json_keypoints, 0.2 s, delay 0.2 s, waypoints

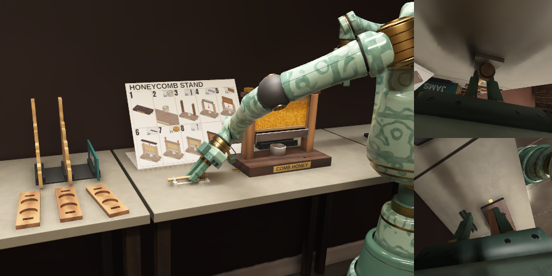R 341 -250 292, 0 0 -100, -73 69 0, 48. L 599 326 21, 35 61 -71, -86 50 0, 18. Base. Camera -179 1292 509, 57 -77 -28, -80 -60 2
{"right": {"points": [340.4, -250.6, 412.2, 365.4, -273.4, 292.2, 316.2, -227.1, 292.2]}, "left": {"points": [556.6, 252.5, 105.8, 582.5, 335.6, 21.0, 615.4, 316.5, 20.9]}, "base": [0.0, 0.0, 0.000]}

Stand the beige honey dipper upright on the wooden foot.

{"right": {"points": [341.1, -249.4, 412.5, 366.0, -272.2, 292.5, 316.6, -226.1, 292.5]}, "left": {"points": [556.4, 252.6, 110.0, 590.2, 331.0, 25.0, 607.5, 321.0, 25.0]}, "base": [0.0, -0.3, 0.000]}
